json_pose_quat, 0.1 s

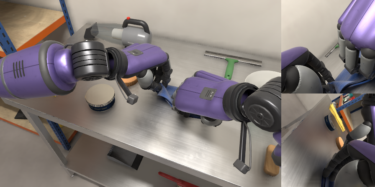R 826 -94 29, 44 -2 -90, 18 98 6, 41, tips 26 48 217, 37 114 219, 7 116 219, -22 116 213, -48 120 191. L 883 69 58, 27 -10 -96, -89 34 -29, 0, tips 29 -83 213, 38 -107 221, 7 -96 217, -21 -96 213, -48 -100 191. Camera 350 -120 620, 62 30 -73, 40 -92 -4
{"right": {"position": [0.826, -0.094, 0.029], "rotation": [0.227, 0.093, 0.970, 0.010], "gripper": 0.041, "thumb": [0.026, 0.048, 0.217], "index": [0.037, 0.114, 0.219], "middle": [0.007, 0.116, 0.219], "ring": [-0.022, 0.116, 0.213], "little": [-0.048, 0.120, 0.191]}, "left": {"position": [0.883, 0.069, 0.058], "rotation": [0.086, -0.561, 0.815, -0.120], "gripper": 0.000, "thumb": [0.029, -0.083, 0.213], "index": [0.038, -0.107, 0.221], "middle": [0.007, -0.096, 0.217], "ring": [-0.021, -0.096, 0.213], "little": [-0.048, -0.100, 0.191]}}

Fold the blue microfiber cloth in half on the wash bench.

{"right": {"position": [0.826, -0.094, 0.025], "rotation": [0.226, 0.092, 0.970, 0.006], "gripper": 0.043, "index": [0.037, 0.118, 0.220], "ring": [-0.022, 0.116, 0.212]}, "left": {"position": [0.890, 0.070, 0.059], "rotation": [0.085, -0.561, 0.815, -0.120], "thumb": [0.028, -0.089, 0.211], "index": [0.036, -0.089, 0.216], "middle": [0.007, -0.095, 0.217], "ring": [-0.021, -0.095, 0.213], "little": [-0.048, -0.098, 0.191]}}
